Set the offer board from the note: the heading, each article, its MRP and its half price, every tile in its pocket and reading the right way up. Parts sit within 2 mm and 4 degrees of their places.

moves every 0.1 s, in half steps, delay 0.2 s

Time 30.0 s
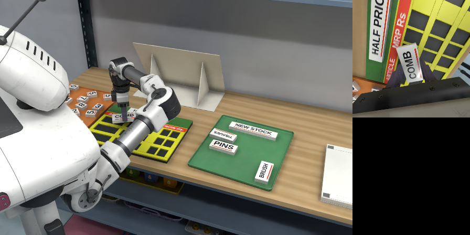C533 R446719581500600500513500401045e491655503

R466500523500536500500
R468502521500534502500
R471506518500532502500
R478510513500524500500
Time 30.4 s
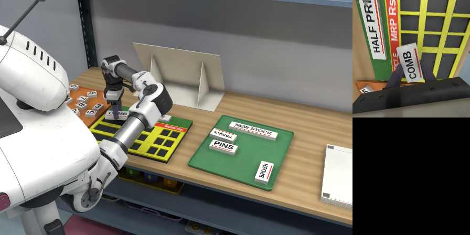C533 R438719586500600500485500401045e484654509

R483512510500518500500
R490510508500512500500
R493508504500506500500
R496508501
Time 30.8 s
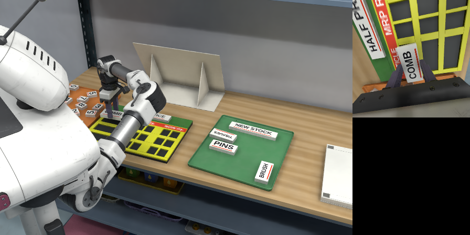C533 R433721589500600500466500406045e479655512

R500508502
R502506500
hold
hold
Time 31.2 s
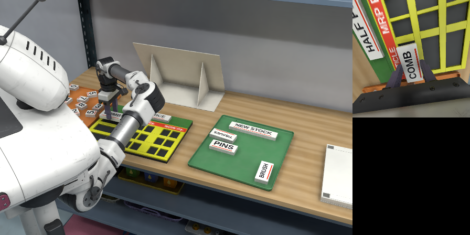C533 R432723590500600500463500407045e478656513

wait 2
R502508500500502500500
R504514501
R504516501500502500500
R502512500
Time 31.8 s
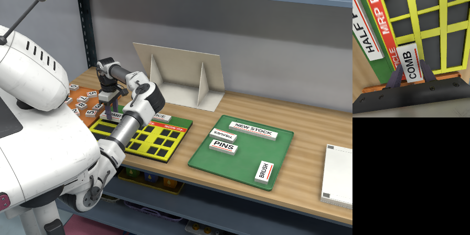C533 R432724590500600500463500407045e479656513

R500510500
R498510500
R498510500
R500506500
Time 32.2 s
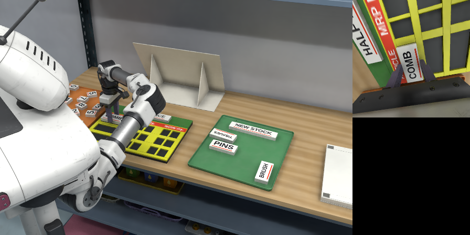C533 R433726590500600500462500407045e479658513

hold
R500500500
hold
hold
R500500500500500500514
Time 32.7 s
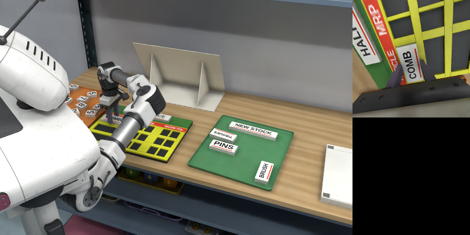C533 R433728590500600500462500407045e479658514

R500500500500500500509
hold
hold
hold
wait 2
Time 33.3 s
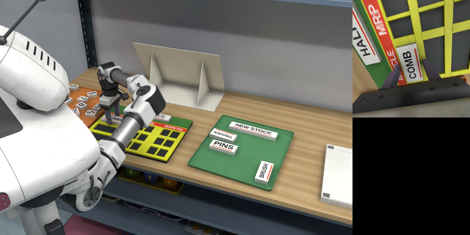C533 R432728590500600500462500407054e479658514

hold
R500494500
R500486500
R500476500
R502468499
R512468493500496500500
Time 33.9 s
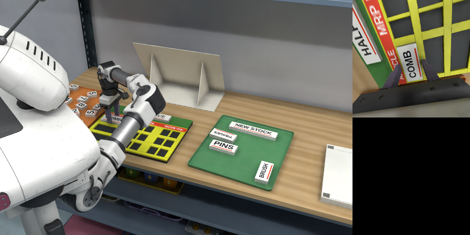C533 R433727590500600500462500407054e479658513

R524472485500492500500
R540478477500488500500
R559484468500484500500
R576492456500478500500e567512452
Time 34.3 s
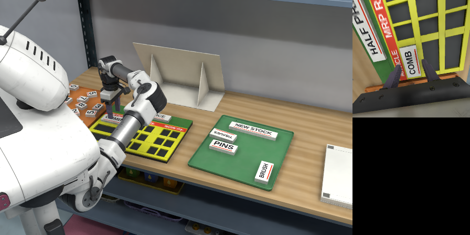C533 R435720589500600500465500406054e481654511

R590496449500474500500e579530442
R597500446498472500500
R594500448498472500500
R592498448500472500500
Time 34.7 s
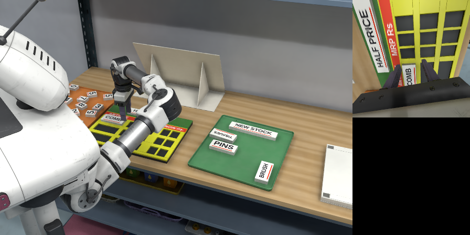C533 R451718580500600501480501402054e494656500

R593500446500472500500
R595502446499472498500
R594500448499472498500
R592500448500472500500
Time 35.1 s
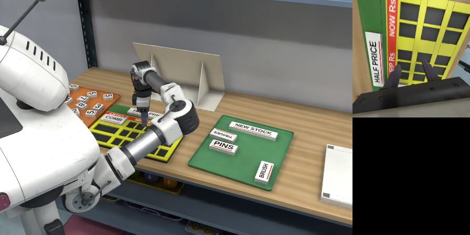C533 R471718568500600500502500400054e507657485

R593500446500472500500
R595500446500472500500
R595500446498472500500
R595500446499472498500
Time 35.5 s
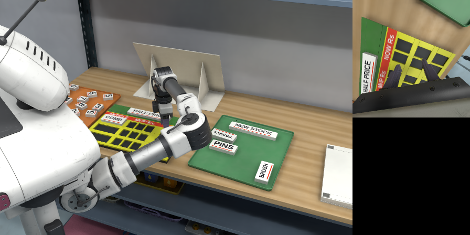C533 R492718556500600501523501403054e515658469

R594500448500472498500
R594500448500474500500
R595500446498474500500
R593500446498472500500
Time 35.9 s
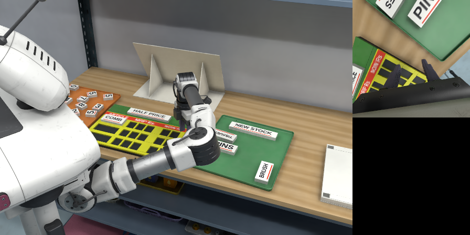C533 R513717544500600500543500410054e519661454

R592500448500472500500
R594500448500472498500
R595500446500472498500
R595500446500472498500
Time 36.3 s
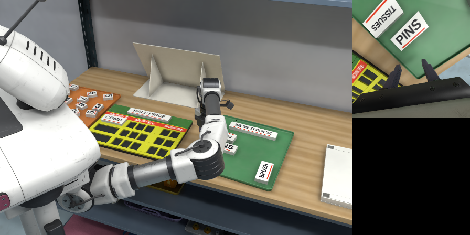C533 R533717533499600500561500421054e521663443

R593502446500472500500
R593504446498472500500
R592508448499472498500
R587512451500474498500
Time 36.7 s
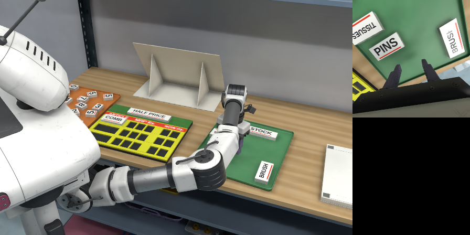C533 R554718521499600500576501436054e522666437

R578516455500476500500
R562520465500482498500
R545520475500486498500
R530514484500490498500
